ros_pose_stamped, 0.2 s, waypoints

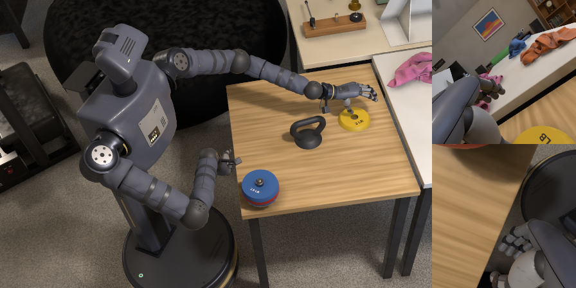R 233 224 13, -17 91 -38, 11 -36 -93, 34, tips 15 22 124, 21 71 125, 4 71 125, -13 72 122, -27 74 109. L 655 596 80, 47 27 -84, -73 -41 -55, 90, tips 15 6 124, 21 -99 126, 4 -99 126, -12 -99 122, -28 -100 105. Base. Camera 974 -872 1640, -38 53 -76, 89 44 -14
right_pose: {position: {x: 0.2329, y: 0.2241, z: 0.0134}, orientation: {x: -0.824, y: -0.096, z: 0.040, w: 0.557}}
right_gripper: {position: 0.0340}
right_thumb: {thumb_x: 0.0152, thumb_y: 0.0222, thumb_z: 0.1241}
right_index: {index_x: 0.0211, index_y: 0.0708, index_z: 0.1249}
right_middle: {middle_x: 0.0042, middle_y: 0.0714, middle_z: 0.1255}
right_ring: {ring_x: -0.0127, ring_y: 0.0715, ring_z: 0.1219}
right_little: {little_x: -0.0274, little_y: 0.0738, little_z: 0.1092}
left_pose: {position: {x: 0.6545, y: 0.5964, z: 0.0803}, orientation: {x: -0.828, y: 0.484, z: -0.143, w: 0.247}}
left_gripper: {position: 0.0902}
left_thumb: {thumb_x: 0.0147, thumb_y: 0.0058, thumb_z: 0.1240}
left_index: {index_x: 0.0214, index_y: -0.0994, index_z: 0.1255}
left_middle: {middle_x: 0.0043, middle_y: -0.0995, middle_z: 0.1257}
left_ring: {ring_x: -0.0123, ring_y: -0.0993, ring_z: 0.1219}
left_little: {little_x: -0.0282, little_y: -0.0998, little_z: 0.1048}
base: {forward: 0.0000, left: 0.0000, turn_left: 0.000}

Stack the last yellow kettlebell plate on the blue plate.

right_pose: {position: {x: 0.2329, y: 0.2239, z: 0.0135}, orientation: {x: -0.824, y: -0.096, z: 0.040, w: 0.557}}
right_gripper: {position: 0.0341}
right_index: {index_x: 0.0210, index_y: 0.0700, index_z: 0.1251}
right_middle: {middle_x: 0.0042, middle_y: 0.0707, middle_z: 0.1248}
right_ring: {ring_x: -0.0127, ring_y: 0.0711, ring_z: 0.1210}
right_little: {little_x: -0.0273, little_y: 0.0737, little_z: 0.1091}
left_pose: {position: {x: 0.6552, y: 0.5987, z: 0.0748}, orientation: {x: -0.841, y: 0.467, z: -0.132, w: 0.238}}
left_thumb: {thumb_x: 0.0148, thumb_y: 0.0057, thumb_z: 0.1240}
left_index: {index_x: 0.0214, index_y: -0.0995, index_z: 0.1255}
left_middle: {middle_x: 0.0043, middle_y: -0.0996, middle_z: 0.1257}
left_ring: {ring_x: -0.0122, ring_y: -0.0991, ring_z: 0.1218}
left_little: {little_x: -0.0282, little_y: -0.1000, little_z: 0.1050}
base: {forward: 0.0001, left: 0.0000, turn_left: 0.000}
